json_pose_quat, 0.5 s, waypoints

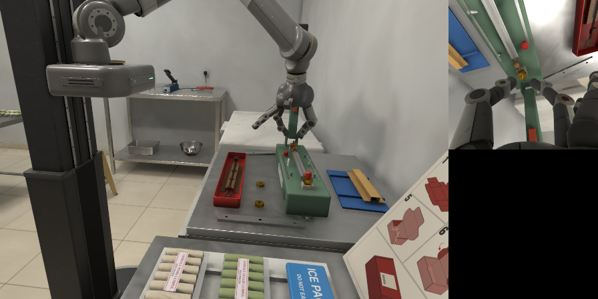R 637 136 136, 8 27 -96, -92 39 3, 26, tips 0 -26 176, 30 125 157, 0 23 178, -30 123 158. Base. Camera 499 -794 366, -10 94 -32, 99 11 3
{"arm": {"position": [0.637, 0.136, 0.136], "rotation": [0.111, -0.546, 0.825, 0.091], "gripper": 0.026, "thumb": [0.000, -0.026, 0.176], "index": [0.030, 0.125, 0.157], "middle": [0.000, 0.023, 0.178], "ring": [-0.030, 0.123, 0.158]}, "base": [0.000, 0.000, 0.000]}

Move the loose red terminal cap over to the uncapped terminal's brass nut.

{"arm": {"position": [0.624, 0.103, 0.135], "rotation": [0.034, -0.883, 0.453, 0.115], "ring": [-0.030, 0.125, 0.157]}}
